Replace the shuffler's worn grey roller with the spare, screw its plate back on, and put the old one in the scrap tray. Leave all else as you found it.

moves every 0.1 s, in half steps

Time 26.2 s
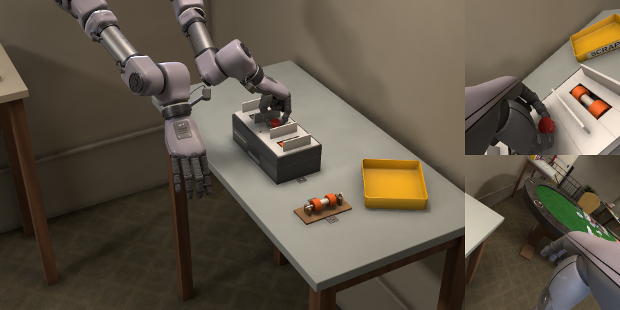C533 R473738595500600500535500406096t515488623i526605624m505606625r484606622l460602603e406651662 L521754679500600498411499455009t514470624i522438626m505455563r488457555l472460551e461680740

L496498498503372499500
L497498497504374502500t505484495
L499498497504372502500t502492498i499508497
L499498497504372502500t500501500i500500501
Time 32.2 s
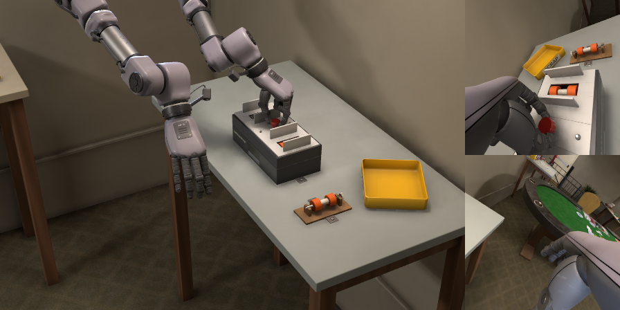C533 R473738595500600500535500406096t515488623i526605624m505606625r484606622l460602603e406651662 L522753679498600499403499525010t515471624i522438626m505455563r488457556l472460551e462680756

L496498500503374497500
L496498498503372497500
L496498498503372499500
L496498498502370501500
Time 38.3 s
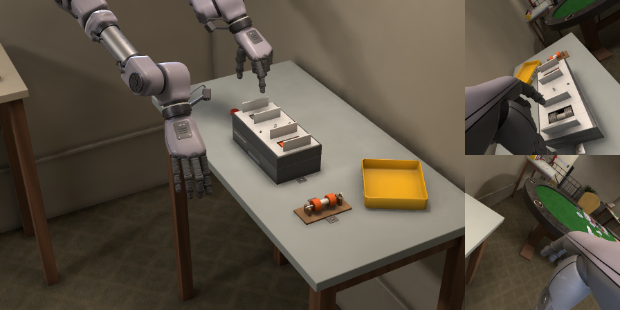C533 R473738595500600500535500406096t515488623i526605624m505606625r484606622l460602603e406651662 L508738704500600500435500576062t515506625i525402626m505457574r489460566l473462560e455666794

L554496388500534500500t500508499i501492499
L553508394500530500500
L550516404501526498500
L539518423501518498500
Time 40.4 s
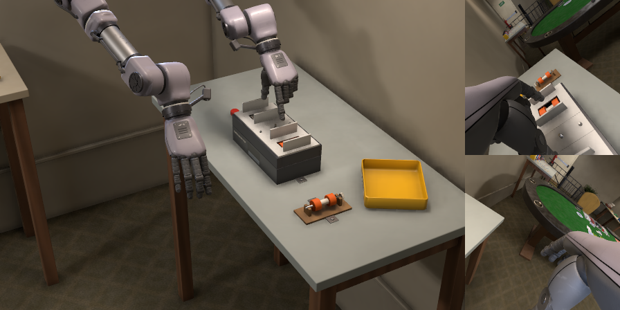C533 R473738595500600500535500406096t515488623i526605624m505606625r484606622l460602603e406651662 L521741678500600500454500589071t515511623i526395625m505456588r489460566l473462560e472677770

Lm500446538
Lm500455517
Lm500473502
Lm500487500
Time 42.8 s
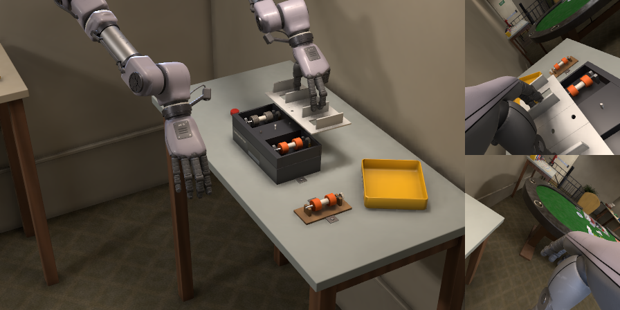C533 R473738595500600500535500406096t515488623i526605624m505606625r484606622l460602603e405651662 L545744691500600500455500589087t514504624i525402625m505402625r488459557l473461553e496668778

L579584538
L554602527
L527596514r500499499l500499499
L510580507
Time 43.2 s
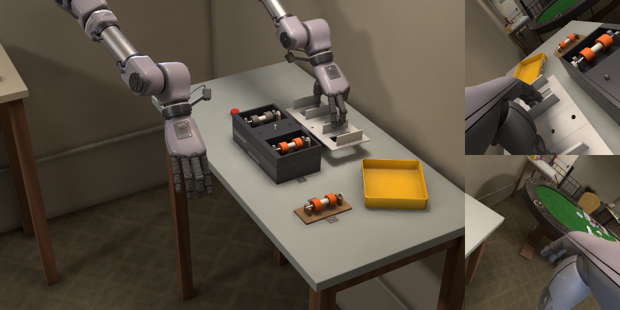C533 R473738595500600500535500406096t515488623i526605624m505606625r484606622l460602603e406651662 L557762697500600500455500589087t514504624i525402625m505402625r488458556l472461552e500670768

L504554502
L500538500
L498526499t501487502i500507501m500506501
Lt500499500i500501500m500501500
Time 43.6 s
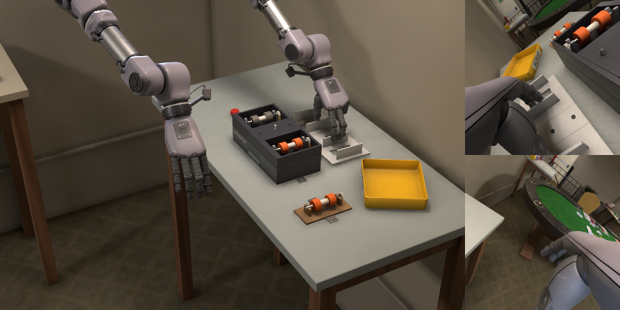C533 R473738595500600500535500406096t515488623i526605624m505606625r484606622l460602603e406651662 L558771697500600500455500589087t514504624i525402625m505402625r488457555l472460551e500672759

Lt500501500i500499500m500499500
hold
Li500499500m500499500
Lt500500501i500499500m500499500
Lt500503500i500496500m500495500
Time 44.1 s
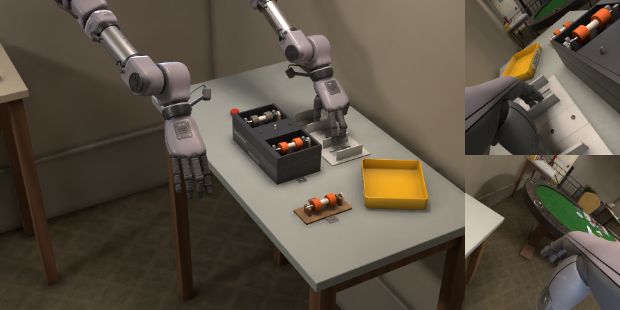C533 R473738595500600500535500406096t515488623i526605624m505606625r484606622l460602603e406651662 L558772697500600500455500589093t514507624i525399625m505400625r488457555l472460551e500672759

Lt501506498i501494499m500493500r500502504l500501504
Lm500495500r500503506
Lt501502499r500502508l500501505
L500490500l500501504
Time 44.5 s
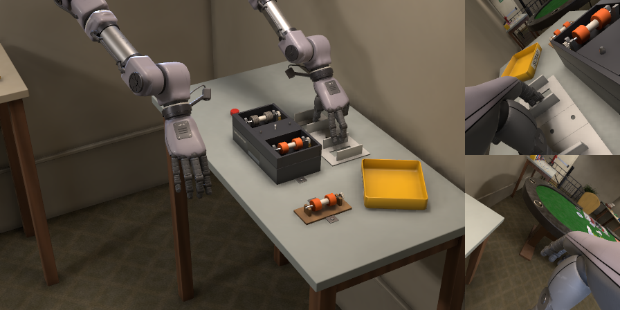C533 R473738595500600500535500406096t515488623i526605624m505606625r484606622l460602603e406651662 L558772697500600500455500589096t515513622i526396625m505394625r489460563l473461556e500672759

L498466499r500500504l500501504
L491438501t500493502i500503500m500504500r500500503
L477410499t500490502i499506500m500507500
L449404498t500488501i499508500m500510500
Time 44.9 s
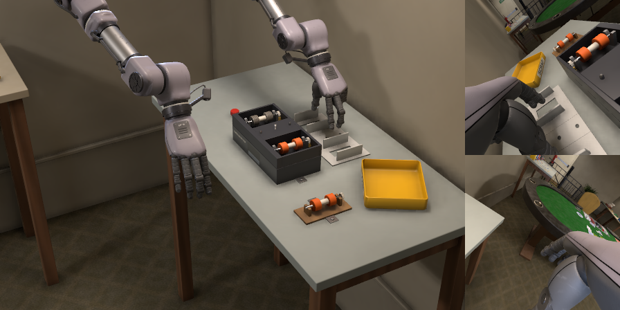C533 R473738595500600500535500406096t515488623i526605624m505606625r484606622l460602603e406651661 L554757697500600500455500589090t515505624i525402626m505399625r489460566l473462559e499670770

L417414495t500490500i499508499m500510500
L394440494501498503500t500493500i499508499m500511500
L379462492i499509500m500511500
L375482493t500512498i499510500m500511500
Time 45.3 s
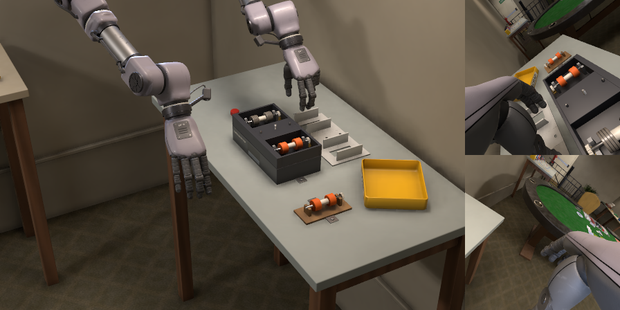C533 R473738595500600500535500406096t515488623i526605624m505606625r484606622l460602603e406651661 L533746696500600501454499589068t515496625i524413625m505413625r489460566l473462559e489668783

L377498493i499510500m500511500
L394508494i499510500m500511500
L424512494i499511500m500511500
L451510497t500499500i499507500m500507500
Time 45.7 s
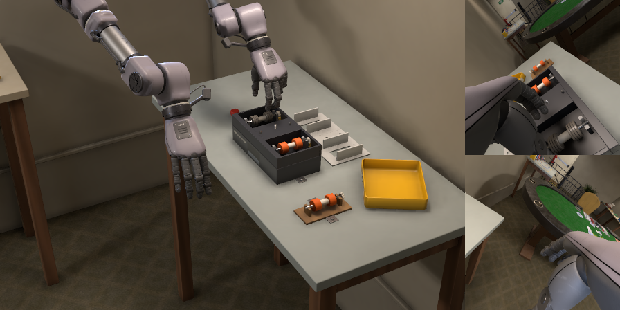C533 R473738595500600500535500406096t515488623i526605624m505606625r484606622l460602603e406651661 L514747695500600501454499589066t515508624i523427625m505427625r489460566l473462559e468672784

L478506500t500491501i500501499m500501499r500500499
Lt500498500i500501500m500501500r500501500
Lt500497500i500504500m500504500r500501500
Lt500497500i500504501m500504501r500500501
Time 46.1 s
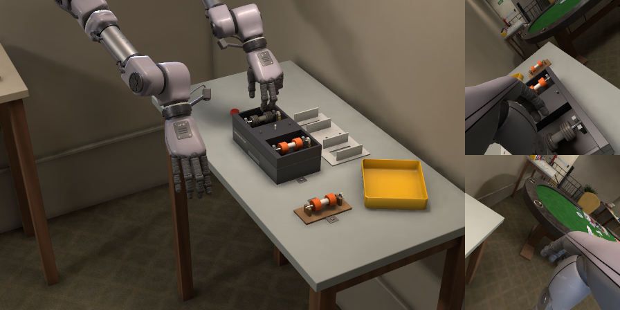C533 R473738595500600500535500406096t515488623i526605624m505606625r484606622l460602603e406651662 L512748695499600501455499589058t515503625i523430625m505430625r489461566l473462559e466672783

Lt500492500i500503500r500499500
Lt500490500
Lt500490500
Lt500490500
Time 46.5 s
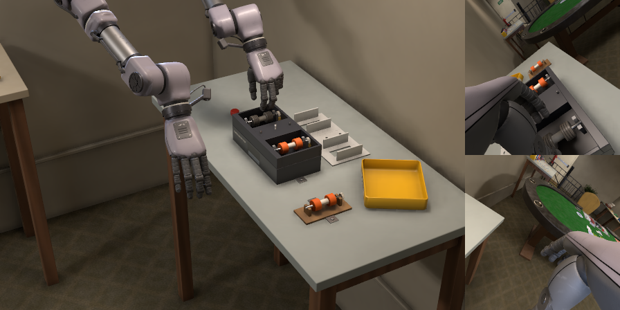C533 R473738595500600500535500406096t515488623i526605624m505606625r484606622l460602603e406651662 L512748695499600501455499589045t515492625i522432625m505431626r489460566l473462559e466672783

Lt500489500
Lt500489500
Lt500489500
Lt500494500
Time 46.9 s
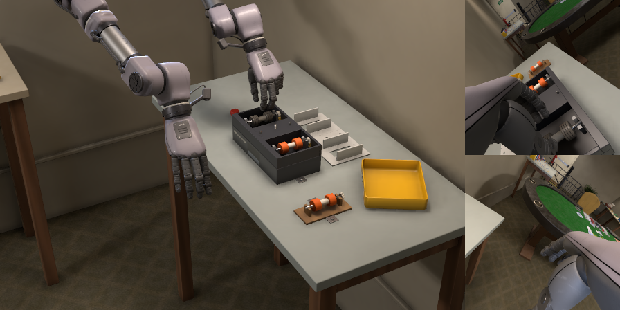C533 R473738595500600500535500406096t515488623i526605624m505606625r484606622l460602603e406651662 L512748695499600501455499589032t515478625i522432625m505431626r489460566l473462559e466672783

L500514500t500498499i500501500m500501499
L500534500t500491498i500505499m500506498r500500498l500500499
L500546500t500497500i500502500m500503500r500501500l500501500
L500546500499500497500t500496500i500504500m500504500
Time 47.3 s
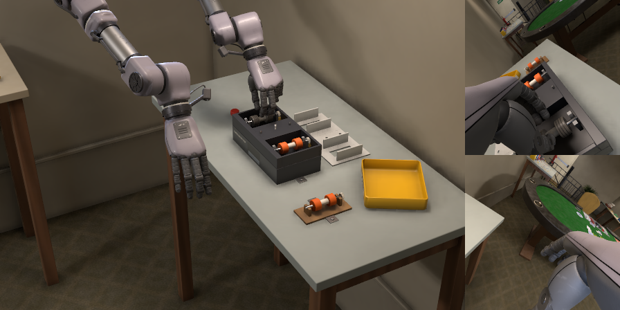C533 R473738595500600500535500406096t515488623i526605624m505606625r484606622l460602603e406651662 L512755695499600501454499589023t515473624i522435625m505435625r489460565l473463559e465673781

L501540498t500498501i500503501m500503501r500500501l500500501
L500536500t500496500i500504500m500504500
L500524500t500496500i500505500m500504500
Lt500495500i499506500m500499500
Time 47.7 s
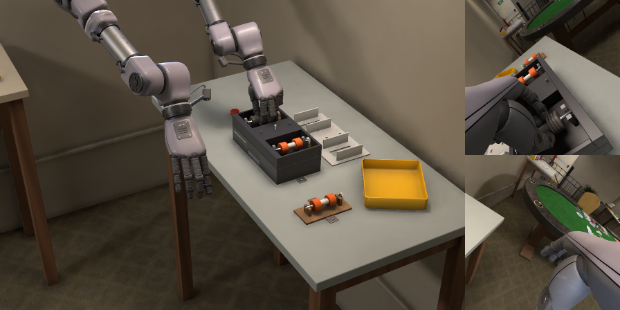C533 R473738595500600500535500406096t515488623i526605624m505606625r484606622l460602603e406651662 L513761694501600500455500589017t515470624i522439626m505439625r489460566l473462560e465675777

L499504502t500496499i500502499m500502499
L499502502t501490497i500504498m500505498r500500497l500500498
Lt501488496i500506497m500507497
L500488500t501490497m500505498r500500497l500500497
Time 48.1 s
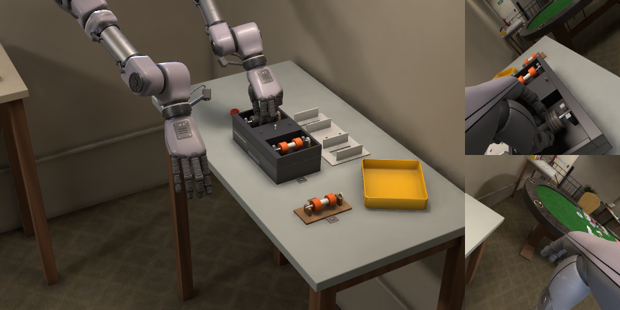C533 R473738595500600500535500406096t515488623i526605624m505606625r484606622l460602603e406651662 L512761695500600500454500589014t515468624i522439625m505439625r489460563l473462558e465675777

L500470500t501489497m500506498r500500497
L500456500l500500498
L500450500r500500497l500500498
L500436500499500502500t501488496i499507498r500500497l500500498
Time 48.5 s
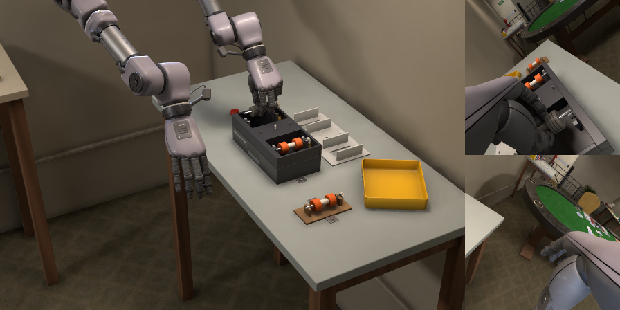C533 R473738595500600500535500406096t515488623i526605624m505606625r484606622l460602603e406651662 L512752695500600500454500589014t515468624i522440625m505440625r489460560l473462555e465673781

L502420501t502486496m500507497l500500498
L502422501t502484495i499508498m500508497r500499497l500499498
L501434498l500499498
L500460500l500499498
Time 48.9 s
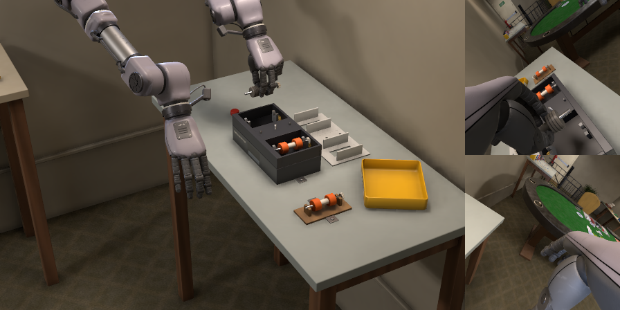C533 R473738595500600500535500406096t515488623i526605624m505606625r484606622l460602603e406651661 L512737695500600500454500589013t515468624i522440625m505440625r488459557l473461553e467670787

Lm500507497r500499499l500499498
L500498500
hold
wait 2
B501501499
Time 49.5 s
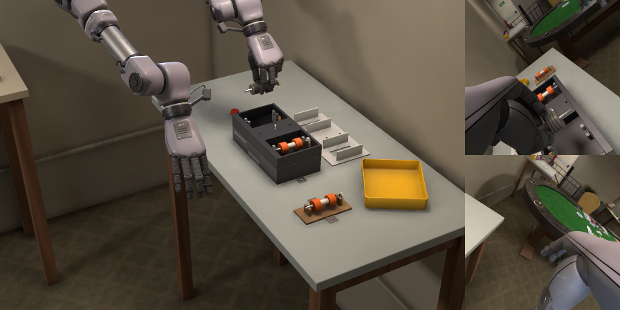C533 R473738595500600500535500406096t515488623i526605624m505606625r484606622l460602603e406651662 L512736695500600500454500589013t515468624i522440625m505440625r488458556l472461551e467670788

B507506496
B516515490
B527524484
B537532478
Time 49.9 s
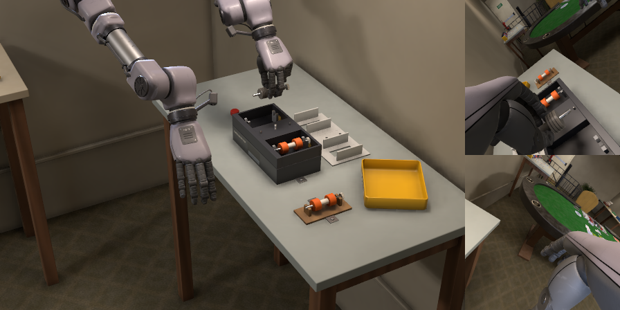C533 R477738588500600500532500405096t515488623i526605624m505606625r484606622l460602603e410651658 L520737687500600500457500590013t515468624i522440625m505440625r488458556l472461551e475670783

B544538474
B549542471
B550543471
B548541472
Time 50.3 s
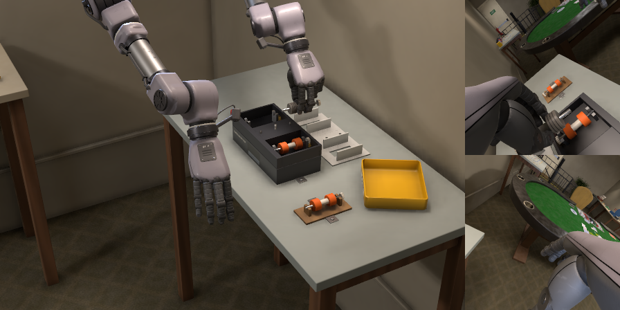C533 R488738570500600500524500403096t515488623i526605624m505606625r484606622l460602603e426651646 L538736665500600500465500594013t515468624i522440625m505440625r488458556l472461551e501670765

B543537475
B538532478
B529524483
B518515489
